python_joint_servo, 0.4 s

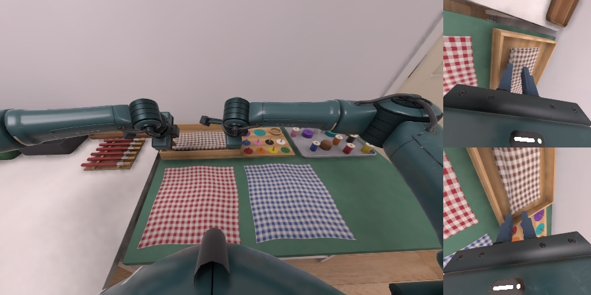R joints 92 25 -95 102 -124 80 -9, 547 -56 90, 58 -1 -82, 82 1 58, 19. L joints 96 43 -100 109 -122 71 -16, 549 159 90, 58 0 -82, 82 -1 58, 19. Torso joints 279. Base. Camera 113 -4 434, 75 -3 -66, -4 -100 0
right.servo_j([1.611, 0.428, -1.661, 1.772, -2.160, 1.389, -0.151])
right.gripper.move(0.019)
left.servo_j([1.679, 0.742, -1.746, 1.906, -2.122, 1.232, -0.282])
left.gripper.move(0.019)
torso.move(0.279)
base.move(0.000, 0.000, 0.000)

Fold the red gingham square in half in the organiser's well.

right.servo_j([1.621, 0.434, -1.653, 1.793, -2.149, 1.406, -0.145])
left.servo_j([1.689, 0.748, -1.738, 1.922, -2.110, 1.248, -0.281])
